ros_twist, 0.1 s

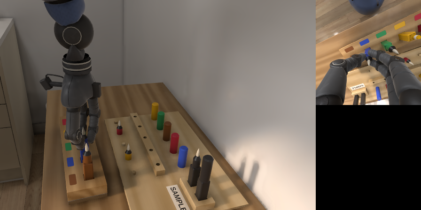R 611 -81 112, 0 0 -100, 23 97 0, 4, tips 0 -17 178, 15 8 175, -15 11 177. Camera 718 -651 517, 11 87 -47, 99 -9 6

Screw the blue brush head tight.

twist: {linear: {x: 0.000, y: -0.002, z: 0.005}, angular: {x: 0.00, y: 0.00, z: 0.00}}
gripper: {position: 0.002}
thumb: {thumb_x: 0.000, thumb_y: -0.039, thumb_z: 0.009}
index: {index_x: 0.000, index_y: 0.000, index_z: 0.000}
middle: {middle_x: 0.000, middle_y: 0.029, middle_z: 0.017}
